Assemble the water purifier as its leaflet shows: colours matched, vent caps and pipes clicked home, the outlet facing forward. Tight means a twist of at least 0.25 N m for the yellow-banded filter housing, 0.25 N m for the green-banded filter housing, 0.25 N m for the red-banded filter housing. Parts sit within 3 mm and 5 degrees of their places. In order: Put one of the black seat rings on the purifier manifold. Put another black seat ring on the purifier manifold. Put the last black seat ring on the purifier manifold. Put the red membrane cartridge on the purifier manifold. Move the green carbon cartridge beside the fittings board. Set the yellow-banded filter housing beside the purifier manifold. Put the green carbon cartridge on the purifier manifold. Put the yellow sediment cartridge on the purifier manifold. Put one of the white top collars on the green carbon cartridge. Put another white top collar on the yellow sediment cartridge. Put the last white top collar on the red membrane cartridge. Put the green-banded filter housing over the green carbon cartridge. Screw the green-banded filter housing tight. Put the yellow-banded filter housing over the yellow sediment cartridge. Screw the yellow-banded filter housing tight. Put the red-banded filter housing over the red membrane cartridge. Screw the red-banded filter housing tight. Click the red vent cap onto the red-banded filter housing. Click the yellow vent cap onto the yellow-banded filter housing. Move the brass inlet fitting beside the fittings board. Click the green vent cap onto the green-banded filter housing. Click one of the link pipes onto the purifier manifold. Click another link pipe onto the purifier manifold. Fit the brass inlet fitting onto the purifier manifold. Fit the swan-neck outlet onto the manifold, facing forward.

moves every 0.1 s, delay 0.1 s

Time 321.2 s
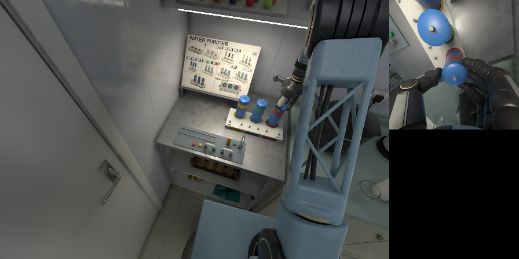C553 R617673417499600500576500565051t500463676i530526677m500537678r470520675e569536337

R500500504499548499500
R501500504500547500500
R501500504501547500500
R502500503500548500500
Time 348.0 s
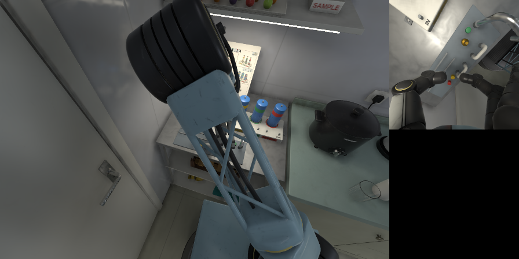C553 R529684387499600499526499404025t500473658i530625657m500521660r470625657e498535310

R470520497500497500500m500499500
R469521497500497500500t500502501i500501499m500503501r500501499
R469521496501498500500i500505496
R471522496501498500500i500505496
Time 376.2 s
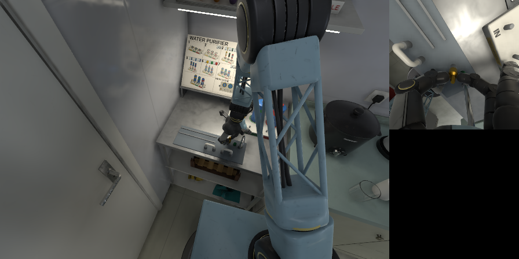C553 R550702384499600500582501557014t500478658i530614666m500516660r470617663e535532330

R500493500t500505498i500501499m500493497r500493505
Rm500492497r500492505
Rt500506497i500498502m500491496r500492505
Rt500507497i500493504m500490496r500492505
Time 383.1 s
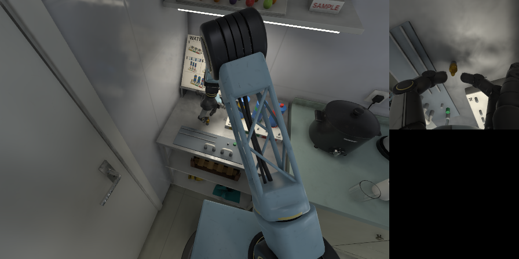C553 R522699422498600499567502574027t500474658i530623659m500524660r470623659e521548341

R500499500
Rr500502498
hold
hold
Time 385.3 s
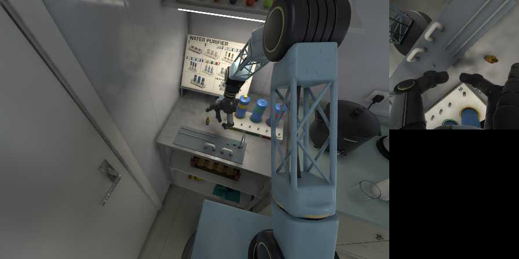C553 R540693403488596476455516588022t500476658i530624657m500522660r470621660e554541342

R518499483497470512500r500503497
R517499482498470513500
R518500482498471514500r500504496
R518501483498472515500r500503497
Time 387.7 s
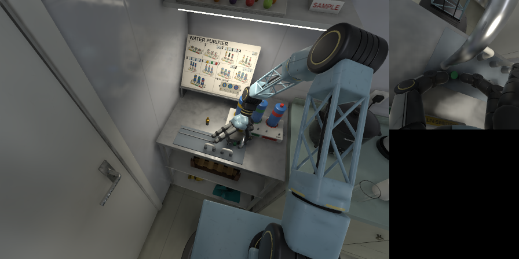C553 R558712383478585452404474498022t500476658i530625657m500522660r470624657e592560352

hold
hold
Rt500503500m500497500
Rt500505500m500495500
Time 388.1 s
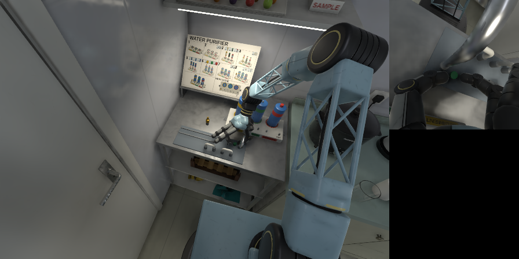C553 R558712383478585452404474498022t500476658i530625657m500522660r470624657e592560351

R500501500m500495500
Rt500504500m500495500
R500500500t500504500m500495500
hold
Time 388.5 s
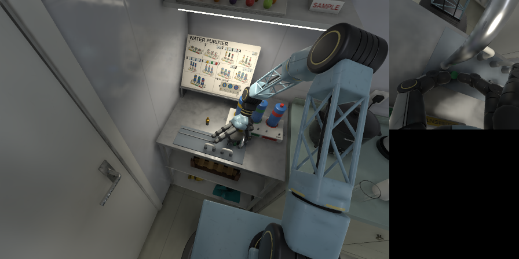C553 R558712383478585452404474498012t500481658i530625657m500516660r470624657e592560352

Rt500500499m500498499
Rt500501498i500498502m500495497r500497502
Rt500503496i500494505m500492495r500493506
Rt500504497i500493506r500493506
Rt500505497i500492506m500492496r500492506
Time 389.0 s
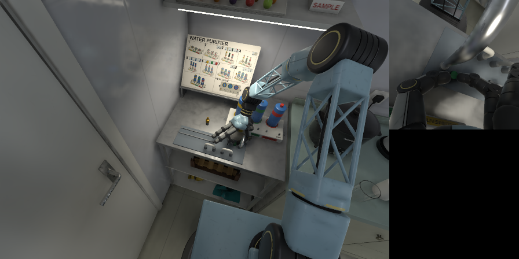C553 R558712383478585452404474498011t500481658i530623659m500515660r470621660e592560352

Ri500492506r500492506
Ri500492506r500492506
Ri500492505r500492505
Ri500492505r500492505
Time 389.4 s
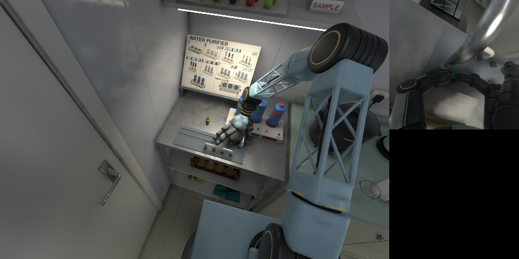C553 R558712383478585452404474498011t500481658i530613666m500515660r470612667e592560352

Ri500492505r500492505
Ri500492505r500492505
Ri500493504
hold
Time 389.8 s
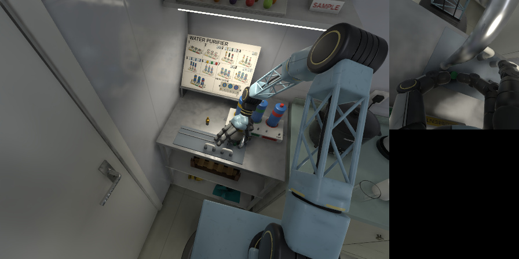C553 R558712383478585452404474498011t500481658i530603672m500515660r470603673e592560352

R500498500
R500493500i500498501e496493497
R500491500
hold
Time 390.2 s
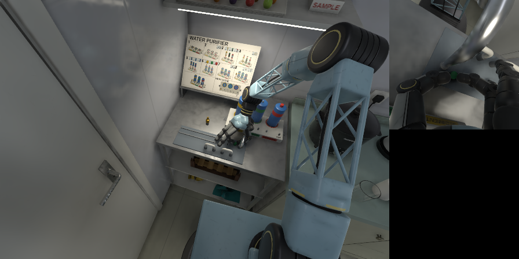C553 R558711383478585452404474498011t500481658i530599675m500515660r470599675e591559351

hold
hold
hold
R500489500
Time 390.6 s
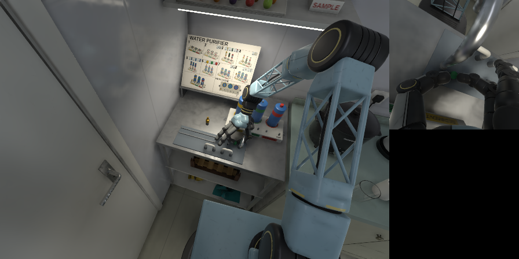C553 R558710383478585452404474498011t500481658i530598675m500515660r470599675e590558351

R500478500
R501468499500501500500
R501461500
R501455504501502499500
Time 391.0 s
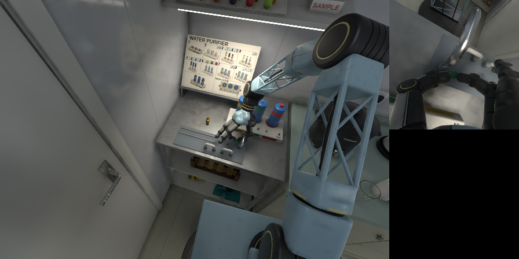C553 R559702383478585452404474498011t500481658i530598675m500515660r470599675e590552347

R500453506501504498500
R502452510501508498500
R505454516502512497500
R507461524503518496500
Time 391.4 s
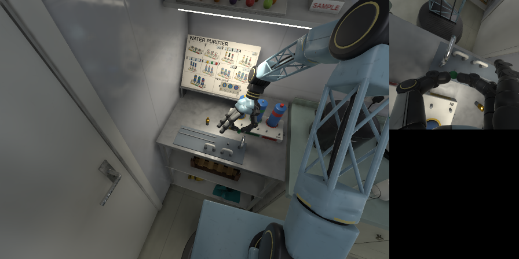C553 R559681386477587456403476504011t500481658i530598675m500515660r470599675e589539336

R508471531503523495500
R510483535503526495500
R512492535504528496500
R515495532504529497500
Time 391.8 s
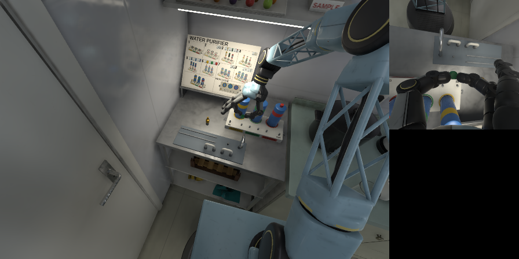C553 R562668399471590469408482535011t500481658i530598675m500515660r470599675e587533330

R519496528504529499500
R523496525504529500500
R528496522503529501500
R531496518502529503500e511497492
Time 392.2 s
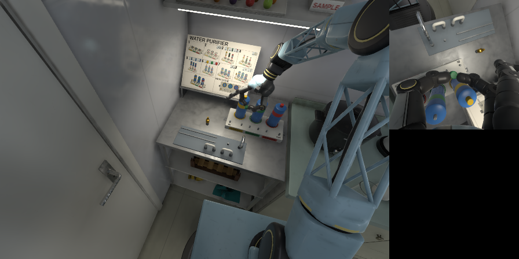C553 R570666412464592488431482570011t500481658i530598675m500515660r470599675e589532328

R534497515502529505500e513498491
R536497513502528506500
R537497511501527506500
R532498509500523506500
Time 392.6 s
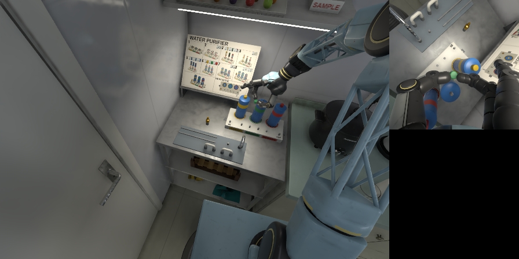C553 R584664420457590507468477592011t500481658i530598675m500515660r470599675e595531325

R523499507500517506500
R514503504501511504500
R508506502501505502500
hold
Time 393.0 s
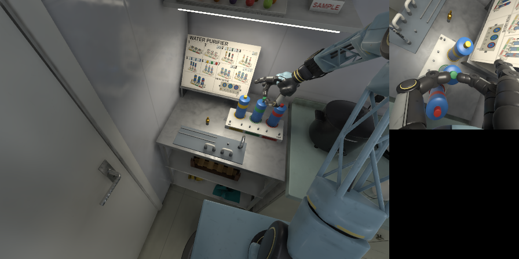C553 R594664423453586519496476597011t500481658i530598675m500515660r470599675e601532323

hold
hold
hold
R500500500500501500500
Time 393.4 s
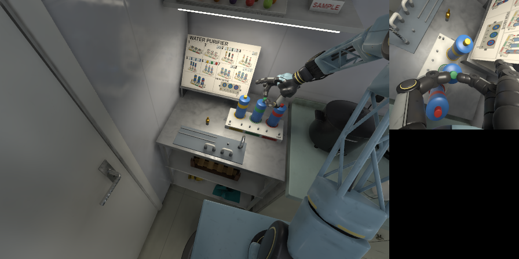C553 R595665424453586520497476597011t500481658i530598675m500515660r470599675e602533324

R500502501499500500500
R499504503497499499500
R499506505497499499500
R499507503498500500500
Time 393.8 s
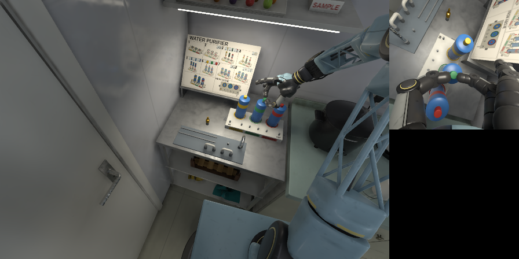C553 R595665424453586518497478597011t500481658i530598675m500515660r470599675e601534325

R500507501499500500500
R501506500
R500505500
hold
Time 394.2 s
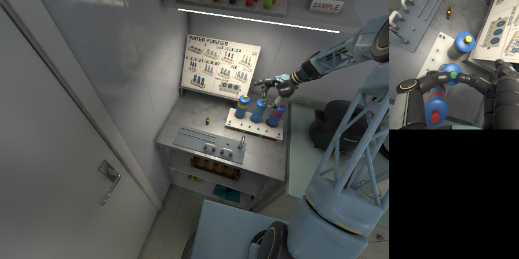C553 R595669425453587516496480598011t500481658i530598675m500515660r470599675e601536327

hold
hold
Rt500503499m500496498
Rt500500501m500499500
Rt500499500m500501500
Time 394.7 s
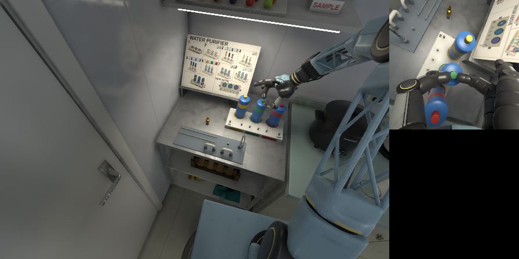C553 R595669425453587516496480598011t500481658i530598675m500515660r470599675e601536327

hold
Rt500498500m500502500
Rt500498500m500502500
Rt500495500m500505500
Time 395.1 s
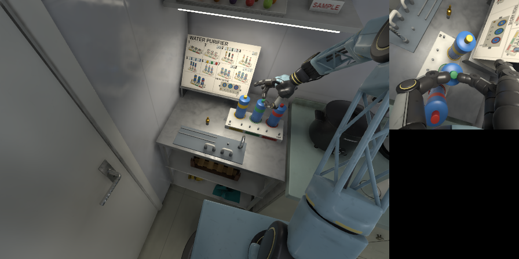C553 R595669425453587516496480598013t500480658i530598675m500516660r470599675e601536327

Rt500497500i500511494m500505500r500511494
Ri500516490r500518488
Ri500520487r500517488
Ri500516488r500509493
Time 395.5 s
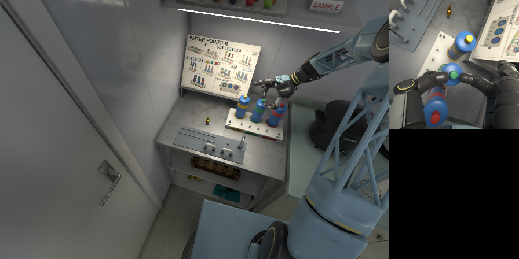C553 R595669425453587516496480598021t500477658i530606671m500521660r470609670e601536327

Ri500511491r500507494
R500496500i500505495
R500490500i500505496
R500488500501500497500r500507495
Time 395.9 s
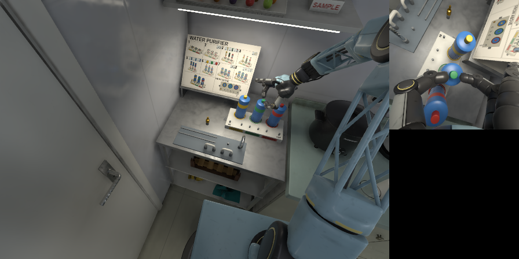C553 R595669425453587516496480598022t500476658i530619662m500522660r470613666e601536327

R499491499503500493500
R497495499505500488500i500504496
R497497499507500481500r500505496
R497497499506499476500i500503497r500505496
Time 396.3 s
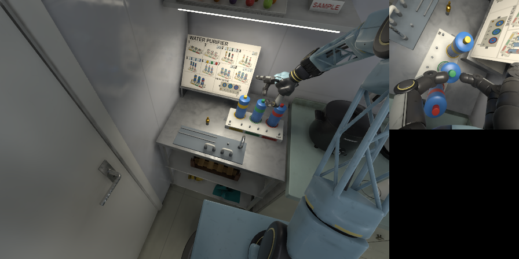C553 R595665425462590520494476597022t500476658i530622659m500522660r470617664e596531324

R496497499501497475500i500503497r500505496e457483495
R497497500497497475500r500505495e459490501
R498497501493497476500e459498508
R497497501489496478500e462506515
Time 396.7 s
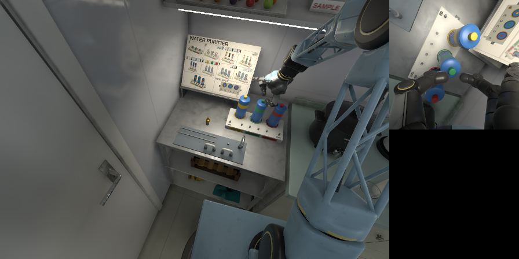C553 R595664425494597523483476596022t500476658i530621660m500522660r470622659e579524321

R498497503488497482500i500503497
R500498503489499486500e476510517
R500498501493499491500
Ri500503497
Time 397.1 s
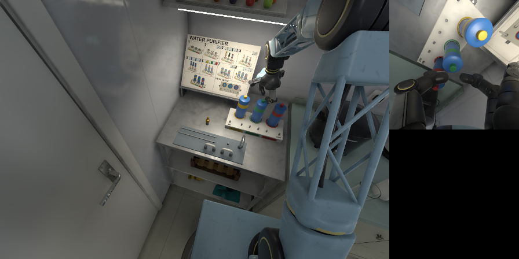C553 R594663425518598508475497597022t500476658i530620661m500522660r470624657e567527327

hold
Ri500503497
Ri500503497
R500506500i500503497
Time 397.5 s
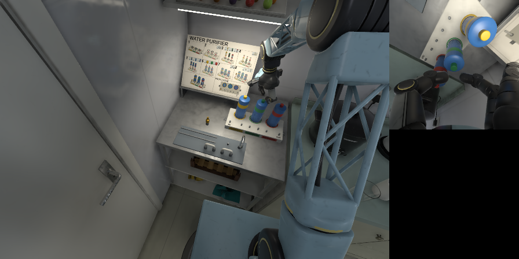C553 R594663425521598506474500597022t500476658i530618662m500522660r470625657e565528328

R500513499499500500500i500503497
R500516499
R500514500i500505496
R500508500
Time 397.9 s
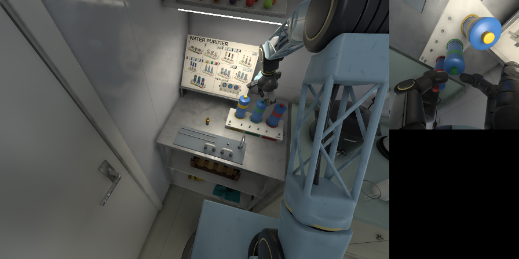C553 R594667425521598505474501597022t500476658i530616665m500522660r470625657e565530331

hold
Ri500505496
Ri500504496
Rt500501500m500499500
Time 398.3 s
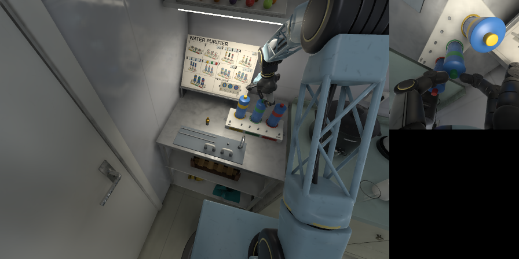C553 R594669425521598505474501597022t500476658i530621660m500522660r470625657e565531332

Rt500504500i500503497m500496500
Rt500505500m500495500
Rm500495500
Rt500504500m500495500
Rt500499500m500499500
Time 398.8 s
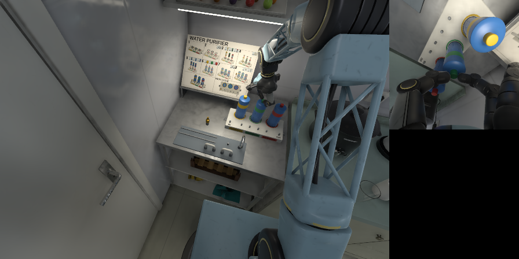C553 R594669425521598505474501597013t500481658i530621661m500516660r470625657e565531332

Rt500500498i500503497m500497498r500498502
Rt500501498i500499500m500496497r500495504
Ri500498502r500493506
Rt500503499i500498502m500495498r500493506
Rm500496499r500493505
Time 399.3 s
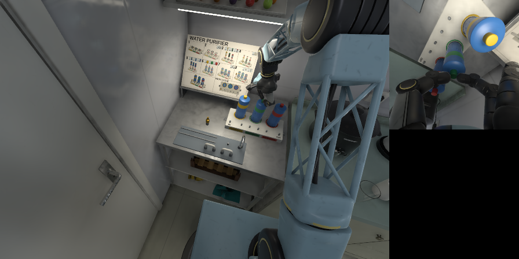C553 R594669425521598505474501597011t500481657i530616664m500515659r470619661e565531332

Ri500499500r500492506
Rt500503499i500498501m500495498r500492505
Ri500496503m500494498r500493505
R501502500t500504498i500492505m500493497r500492505
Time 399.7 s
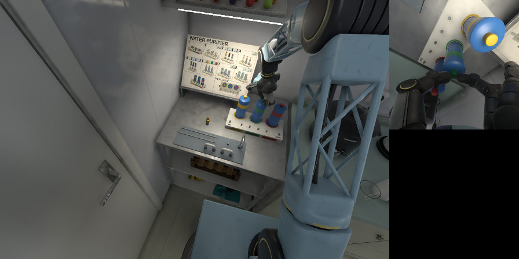C553 R594669425521598505474501597011t500481657i530615665m500515659r470610668e565531332

R501505500i500492505r500492505
R501508499i500492505r500492505
R500510499i500492505r500492504
R500511499i500492505
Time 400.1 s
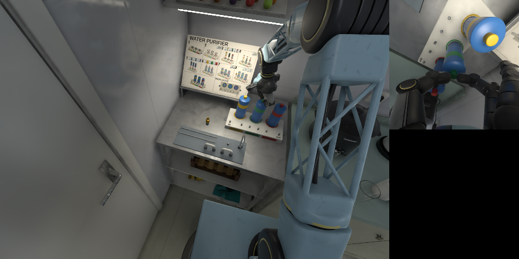C553 R594670426522598505474500597011t500481656i530606671m500515658r470601673e565531332

hold
R500511500r500497501
hold
hold
R500506499
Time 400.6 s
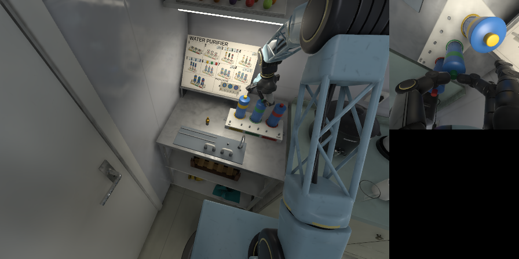C553 R594670426522598505474500597011t500481656i530599675m500515657r470595676e565531333

R500503499
R500499499
R500497499t500503500i500501499m500495500r500501500
R501497500i500502498m500494498r500504498
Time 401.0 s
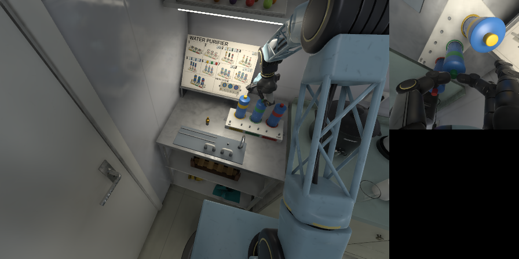C553 R594669425521598505474501597011t500481657i530599675m500515659r470595676e565531332

Rt500504498m500493497r500504498
Ri500499500m500492496
Rt500505497i500497501r500499500
Rt500504498m500494497
Rt500501499i500501500m500498499r500499500
Rt500499500m500501500r500501500
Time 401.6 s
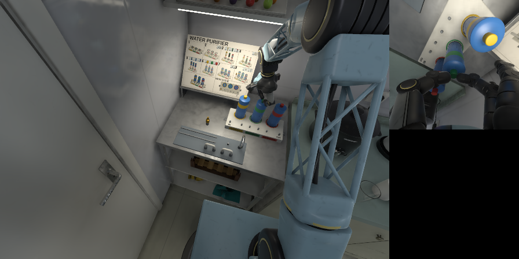C553 R594669425521598505474501597010t500481658i530598675m500515660r470597675e565530331

Ri500502499
Rt500498500m500502500
Rt500498500
Rt500496500i500510495m500504500r500510495
Ri500515491m500505500r500518489
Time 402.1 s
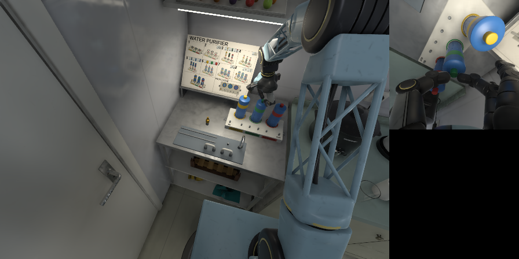C553 R594669425521598505474501597014t500480658i530600674m500517660r470598674e565530331

Ri500516490r500518488
Ri500514489r500516489
R500499499i500511492r500510492
R500491500i500507494r500507495
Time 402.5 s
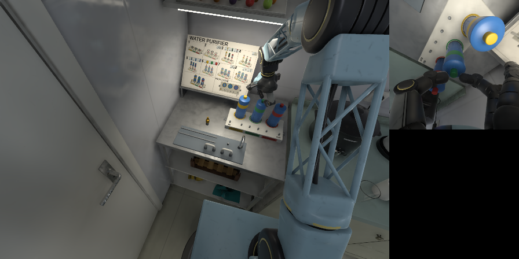C553 R594669425521598505474501597021t500477658i530617663m500521660r470617663e565530331

R499482499i500504497
R495481495500501501500i500502498r500502498
R489486488499503502500
R481492478498506503500
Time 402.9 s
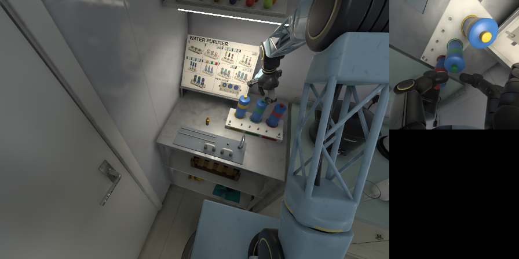C553 R593663424521598505475500597022t500476658i530625657m500521660r470624658e565527328

R472497469497509504500
R468501464497510505500i500503497
R467504463496511506500i500503497
R466505462496511506500
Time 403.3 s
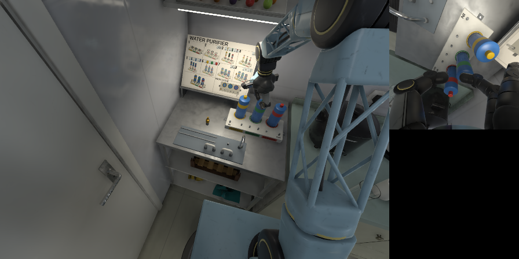C553 R583661412516599500486502599022t500476658i530620661m500521660r470624657e562522321

R465505462495511505500i500503497
R465505461495511505500i500503497
R466505462495511505500i500503497
R466505462495511505500i500503497
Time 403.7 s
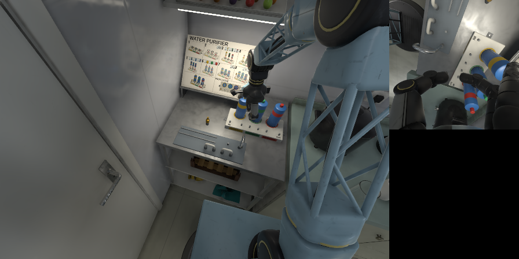C553 R567663395508599492502507600022t500476658i530619662m500521660r470624657e559517314

R466507463495511505500i500503497
R469516465495510504500
R472526469495509504500
R478537476495507503500
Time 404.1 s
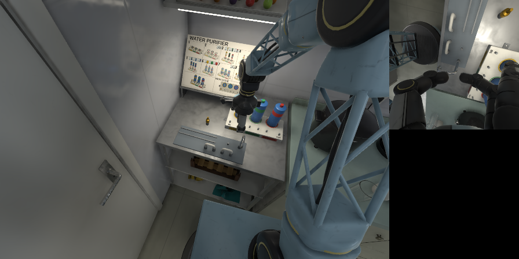C553 R553668379500599486518514597022t500476658i530616664m500521660r470624657e556515310

R485544482497505502500i500506495
R491547489498503502500
R495543494
R498534497500501501500i500505496
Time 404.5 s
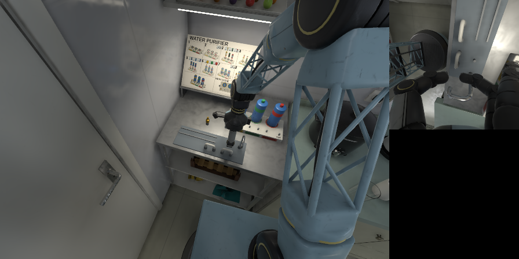C553 R545686370496598480525520595022t500476658i530617664m500521660r470624657e554521320

R499523498i500505496
R500511499i500505496
Ri500504496
hold
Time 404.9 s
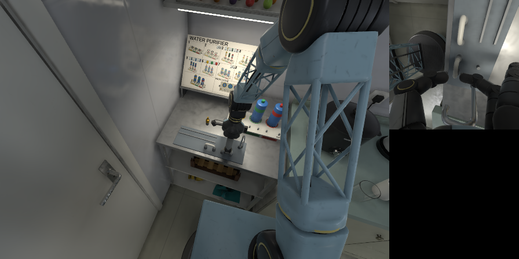C553 R544697369495598480526521594022t500476658i530622660m500521660r470624657e553527328

hold
R501503499500502500500
R502508499500505500500
R503512499501505500500
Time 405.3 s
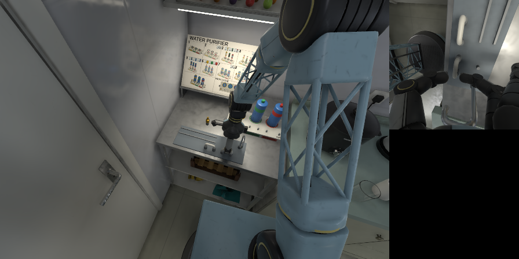C553 R545697369494598480527520594022t500476658i530624657m500521660r470624657e554528328

R502514499501503500500
R500513499
R500510500
R500505500
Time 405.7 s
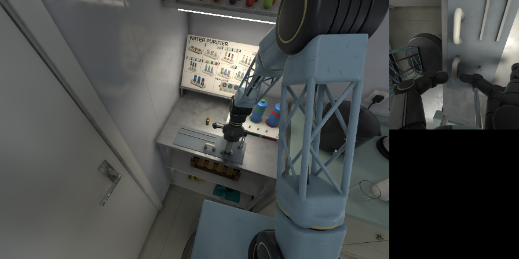C553 R545703368494598481532520593022t500476658i530624657m500521660r470624657e554531332

hold
R500500500
hold
Rt500502500m500499500
Rt500505500m500495500
hold
